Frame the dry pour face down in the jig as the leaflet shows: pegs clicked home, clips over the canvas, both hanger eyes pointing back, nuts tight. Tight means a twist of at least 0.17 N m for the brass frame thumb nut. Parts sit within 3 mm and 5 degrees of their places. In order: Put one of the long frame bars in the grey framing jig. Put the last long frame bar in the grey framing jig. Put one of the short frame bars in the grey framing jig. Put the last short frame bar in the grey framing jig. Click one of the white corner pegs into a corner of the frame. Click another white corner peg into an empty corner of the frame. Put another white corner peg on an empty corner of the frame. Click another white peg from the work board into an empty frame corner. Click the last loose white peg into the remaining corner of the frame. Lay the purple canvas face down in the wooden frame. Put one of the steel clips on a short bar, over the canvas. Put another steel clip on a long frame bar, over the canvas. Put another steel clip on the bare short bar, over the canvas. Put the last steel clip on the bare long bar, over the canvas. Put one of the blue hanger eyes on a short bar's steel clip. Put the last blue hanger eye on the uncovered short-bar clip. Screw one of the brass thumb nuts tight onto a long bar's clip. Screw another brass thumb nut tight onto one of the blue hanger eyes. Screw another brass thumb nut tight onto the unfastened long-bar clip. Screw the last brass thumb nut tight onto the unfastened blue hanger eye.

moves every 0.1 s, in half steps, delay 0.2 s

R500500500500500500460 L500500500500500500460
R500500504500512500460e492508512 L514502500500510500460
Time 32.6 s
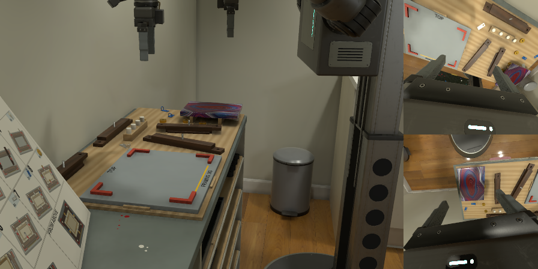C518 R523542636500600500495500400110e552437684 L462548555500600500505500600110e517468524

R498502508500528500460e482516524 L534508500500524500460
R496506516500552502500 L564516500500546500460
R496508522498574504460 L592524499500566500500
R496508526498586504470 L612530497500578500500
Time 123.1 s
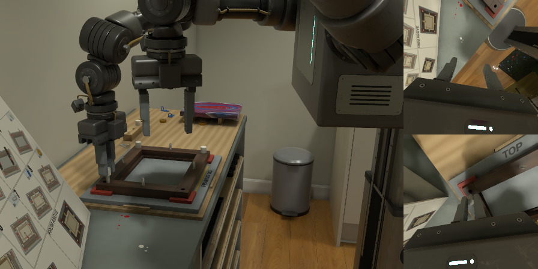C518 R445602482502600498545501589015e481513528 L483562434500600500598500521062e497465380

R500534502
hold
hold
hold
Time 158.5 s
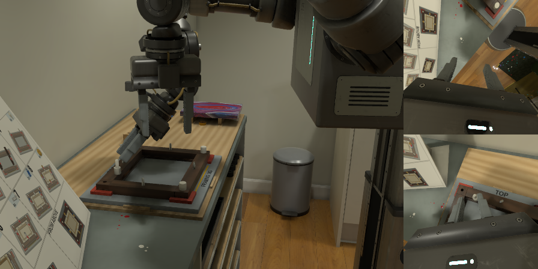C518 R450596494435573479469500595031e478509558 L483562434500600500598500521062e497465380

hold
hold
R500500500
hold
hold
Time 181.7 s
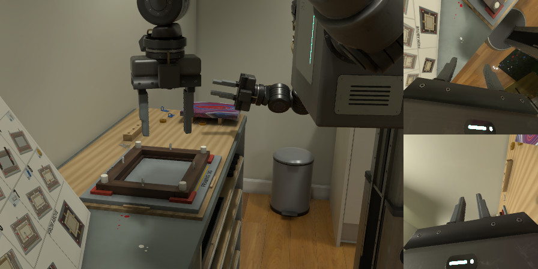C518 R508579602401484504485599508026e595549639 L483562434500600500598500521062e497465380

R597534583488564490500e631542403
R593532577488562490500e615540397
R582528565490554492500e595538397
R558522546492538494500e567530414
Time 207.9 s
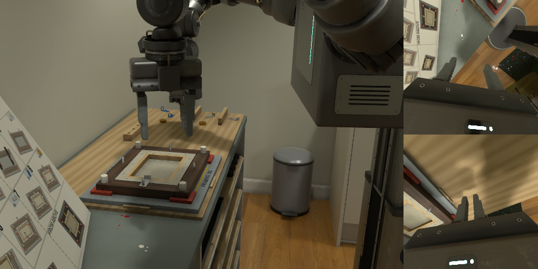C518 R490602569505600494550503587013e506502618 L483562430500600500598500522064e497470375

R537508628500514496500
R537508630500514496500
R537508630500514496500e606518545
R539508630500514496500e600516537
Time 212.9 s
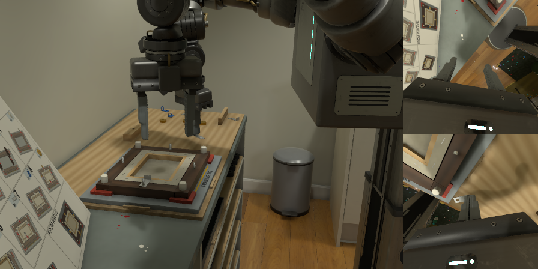C518 R494600547505600507435498576001e489504595 L483562430500600500598500522064e497469375

R477490376502446496500e475488360
R479492388502450496500e485490374
R483494406502458496500e495494394
R486494432502470498500e499496426
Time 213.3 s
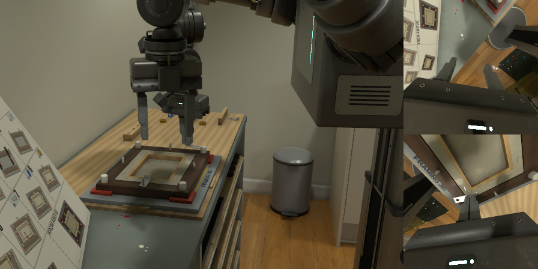C518 R489598520504599511410499544001e480499564 L483562430500600500598500522064e497469375

R492496458500482500500
R496498482500492500500
R500500496500496500500
R500500502
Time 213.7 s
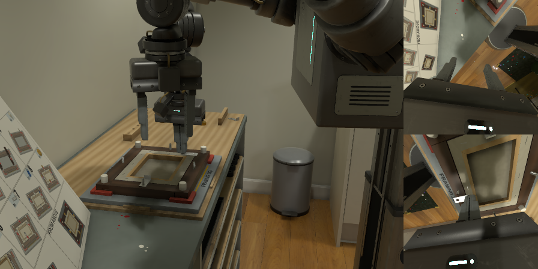C518 R486597505503599514403500522001e480498548 L483562430500600500598500522064e497469375

hold
hold
hold
hold
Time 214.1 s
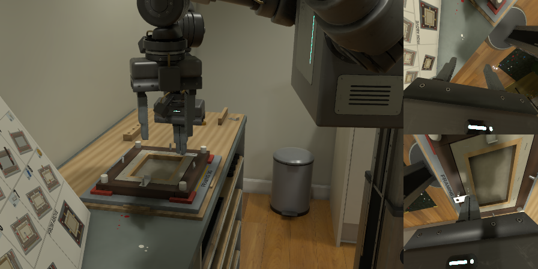C518 R486597504503599514402500520001e480498547 L483562430500600500598500522064e497470375

hold
R500506500
R500514500
R502520500
R502524502
R502522502
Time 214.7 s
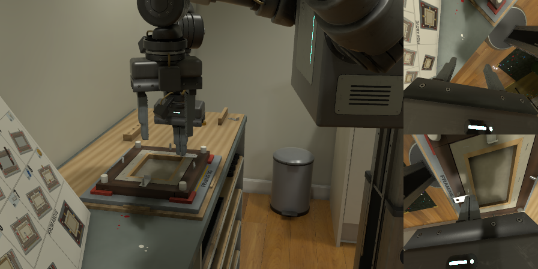C518 R486599504503599514402500521001e479500546 L483562430500600500598500522064e497470375

R500516500
R500508500
hold
hold
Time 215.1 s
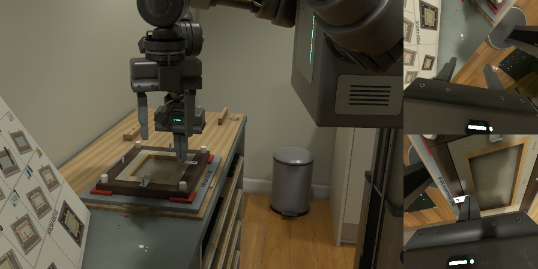C518 R486603504503599514402500521001e479502546 L483562430500600500598500522064e497470375

R500504500
R500508500
R500514500
R500514500500500500512
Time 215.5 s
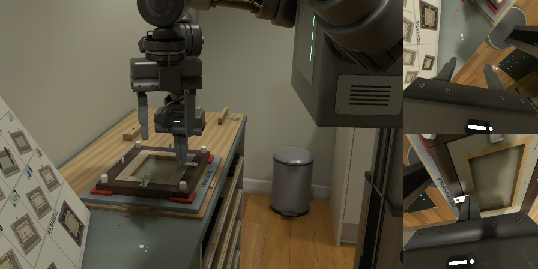C518 R486604504503599514402500521001e479503546 L483562430500600500598500522064e497470375

R500510500
hold
hold
hold
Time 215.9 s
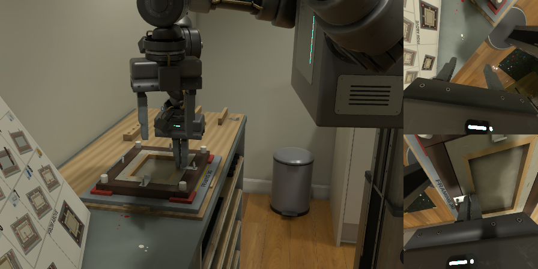C518 R486606505503599514402500521012e479505546 L483562430500600500598500522064e497470375

hold
R502488506500506500500
R502474516500516502500
R502466536500536506500
R502468558502556508500
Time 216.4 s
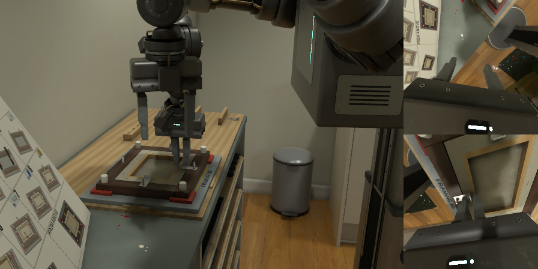C518 R487605505503599514403500523013e479504546 L483562430500600500598500522064e497470375

R503482582500580510500
R503496596500596512500
R503504606500604512500e517504612
R503506606502606512500e523502608
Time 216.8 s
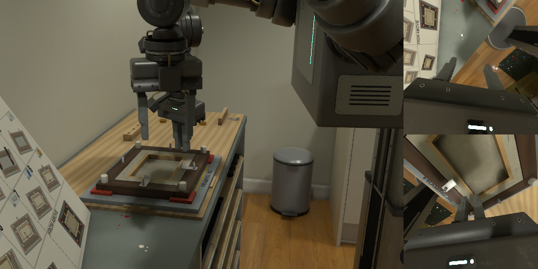C518 R487600518502599512423494564013e479501559 L483562430500600500598500522064e497470375

R503504606502606512500e531504610
R505506604502606512500e539508612
R505506604500606512500e547508608
R503506604500606512500
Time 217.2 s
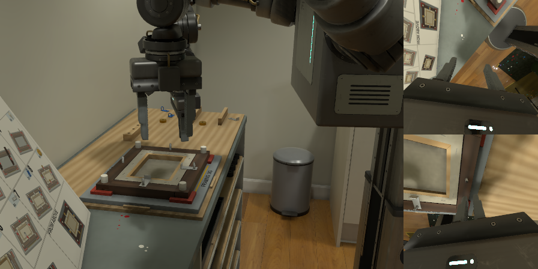C518 R487601543503599510498490599013e486502588 L483562430500600500598500522064e497470375

R503504606500606510500
R505506606500608510500
R503506606500606510500
R503506606500608508500e579506585
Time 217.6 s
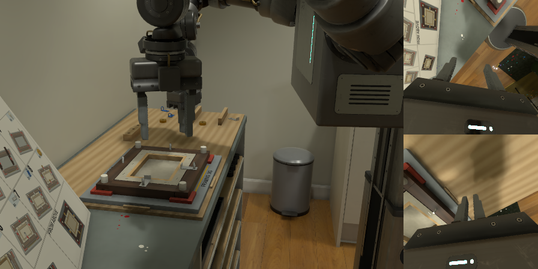C518 R488602561502600508560492580013e495504605 L483562430500600500598500522064e497469375

R505506606500608508500
R503504604500606508500
R503506604500606508500
R503506606500608506500
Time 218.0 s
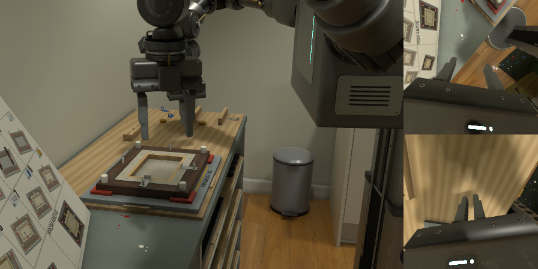C518 R488603583502600506599498515013e511506624 L483562430500600500598500522064e497470375

R505506604500606506500e576512545
R503506606500606506500e570506536
R503504604500604506500
R503504604498606504500
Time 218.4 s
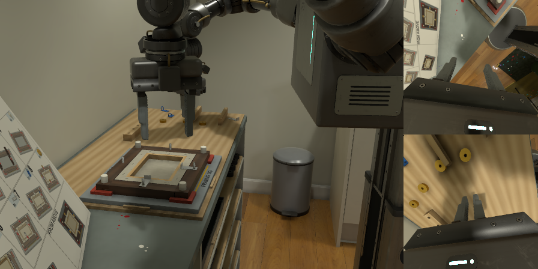C518 R489605608501600504576502435013e531510637 L483562430500600500598500522064e497470375

R505506606498608504500
R503506606500608504500
R503506606500606504500
R503504602498604502500e520504506
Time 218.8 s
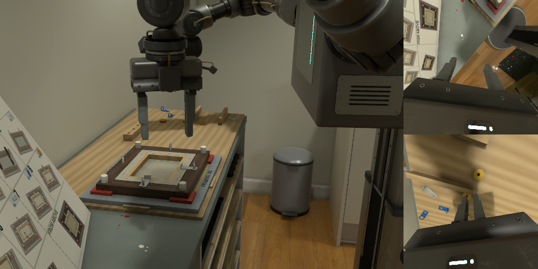C518 R489606627501600502519502402013e540512641 L483562430500600500598500522064e497470375

R503504600498602502500
R501504592500594502500
R501504570500572502500
R502502544500546500500
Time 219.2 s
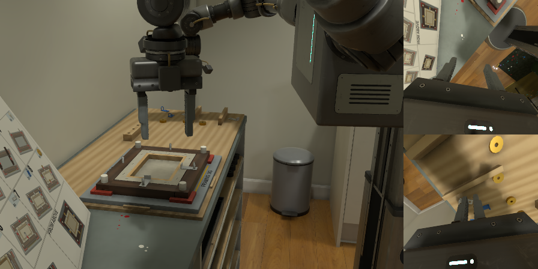C518 R489607648500600500448500415013e545514643 L483562430500600500598500522064e497469375

R502500520502522500500
R500500506
hold
hold
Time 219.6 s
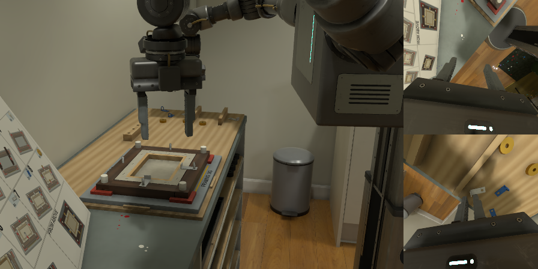C518 R490607656500600500425500434013e544515643 L483562430500600500598500522064e497469375

hold
R500516500
R500532500
R500540500
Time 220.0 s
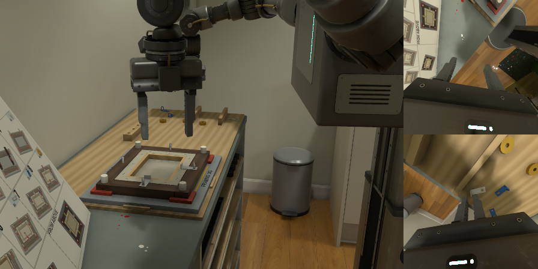C518 R490608656500600500425500434013e544516643 L483562430500600500598500522064e497469375

R500534500
R500520500
hold
hold
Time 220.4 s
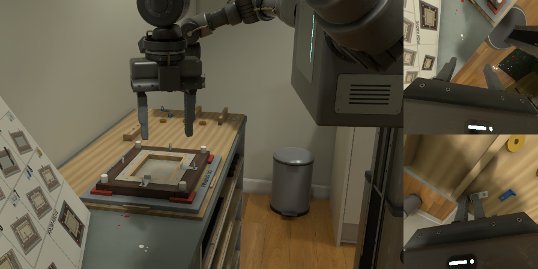C518 R490615656500600500425500434013e543518642 L483562430500600500598500522064e497469375

R500500498500500500487
hold
R500500500
hold
hold
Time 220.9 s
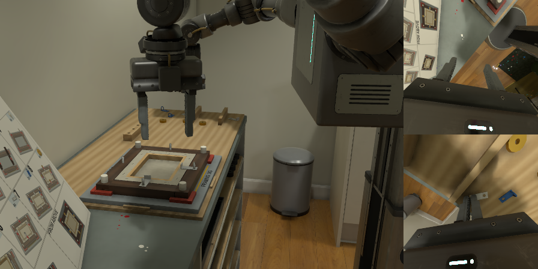C518 R489615656500600500425500434002e542518642 L483562430500600500598500522064e497469375

hold
R500486492500492500500
R498470480500482500500
R494460454500462500500
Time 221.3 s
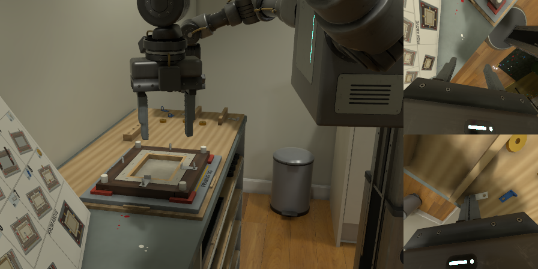C518 R490615656500600500426500433001e542518642 L483562430500600500598500522064e497469375

R493460428500442500500e506476502 Le502500500
R489470402500418500500e498478500
R489482384500402500500e484486494
R487488374498394498500e468486490
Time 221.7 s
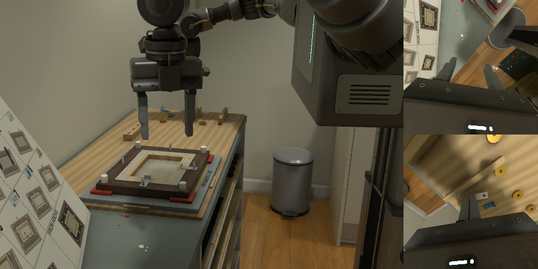C518 R488608645500600500450500413001e544515643 L483562430500600500598500522064e497469375

R487490372498392498500e454486484
R487492370500392498500e442484478
R487492370500392500500e434484472
R485490370498392500500e426482463
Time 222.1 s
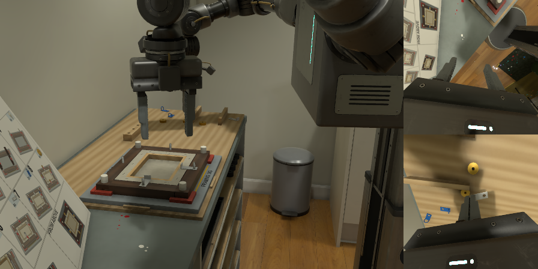C518 R486605616500600501532501405001e536511640 L483562430500600500598500522064e497469375

R487492370498392500500e418486453
R487492370498390498500e412484445
R487490372500392498500e408484435
R485490370500392500500e407484425
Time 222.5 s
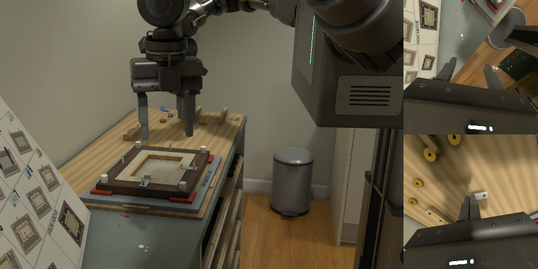C518 R484603593500600500585501447001e524509633 L483562430500600500598500522064e497470375

R487492372498394500500e411486415
R487490370498392500500
R487490370498390500500
R487490372500392500500
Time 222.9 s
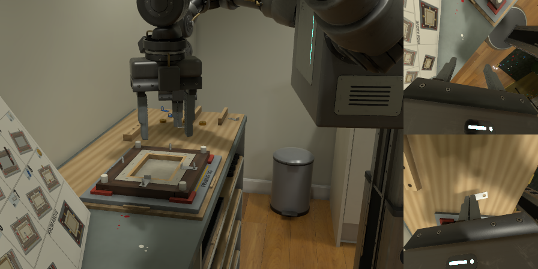C518 R481602567500600500598500521001e505505618 L483562430500600500598500522064e497469375

R487492374500394500500e431486386
R489492386500404500500e445484394
R489492402498416500500e461488408
R493494430498440500500
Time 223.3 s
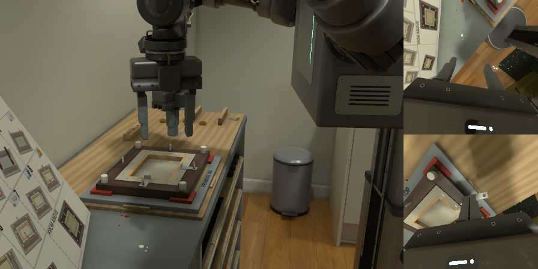C518 R479600538500600501550499587001e487502590 L483562430500600500598500522064e497469375

R496496458498462500500
R498498482
hold
R500500500500500500500
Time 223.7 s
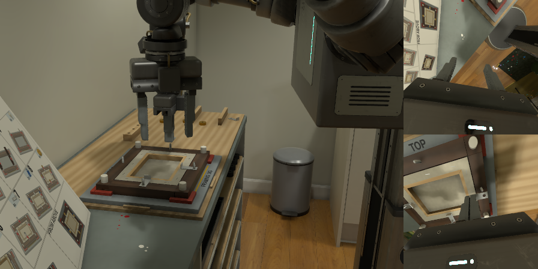C518 R478599527500600500521500598001e484501581 L483562430500600500598500522064e497469375

hold
hold
hold
hold
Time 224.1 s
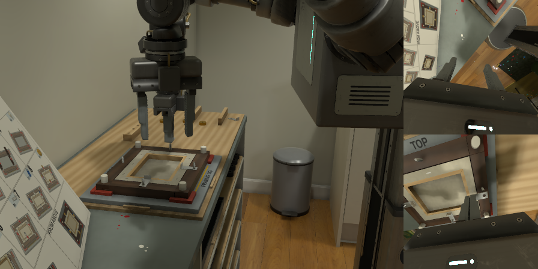C518 R478599527500600500521500598001e483501581 L483562430500600500598500522064e497469375

hold
R496504502500500498500
R494510502500500496500
R494516502
R496520502498500496500
R498518502
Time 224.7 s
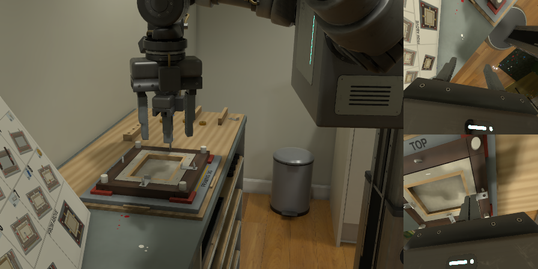C518 R477600528502600500521500598001e483503581 L483562430500600500598500522064e497469375

R500514502
R500508500
hold
hold
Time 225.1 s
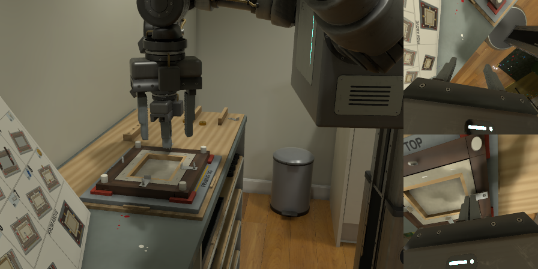C518 R476603528504600499521500598001e483505581 L483562430500600500598500522064e497469375

hold
hold
R500504500
R500508500
R500514500
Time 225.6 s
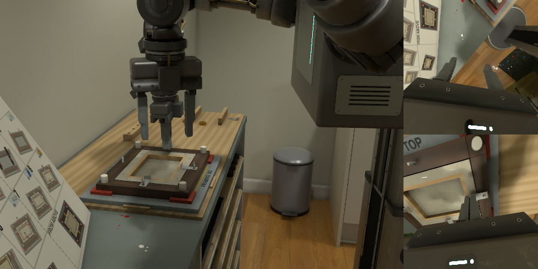C518 R476604528503600499521500598001e483505581 L483562430500600500598500522064e497469375

R500514500500500500512
R500510500
hold
hold
